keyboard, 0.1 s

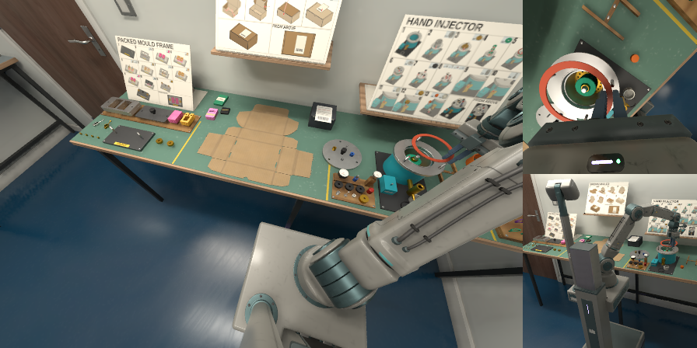R 642 472 360, 0 100 0, 41 0 -91, 10. Base. Camera 635, 0 85 53, 100 0 0

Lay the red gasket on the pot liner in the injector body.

> a2 f1 x10
